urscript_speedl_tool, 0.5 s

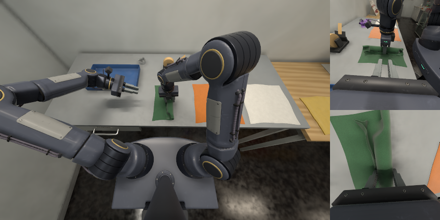R 32 612 381, 11 99 0, 99 -11 0, 42. L -162 505 380, 91 42 0, 0 0 -100, 16. Base. Head 0 63. Camera 1488, 0 89 45, 100 0 0

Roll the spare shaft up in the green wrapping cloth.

speedl(in_tool([0.000, 0.060, 0.012, -0.25, 0.00, 0.00]), a=5) # right
rq_move(181) # right
speedl(in_tool([0.000, 0.000, 0.000, 0.00, 0.00, 0.00]), a=5) # left
rq_move(218) # left
set_base([0.000, 0.000, 0.000])
set_head([0.00, 0.00])
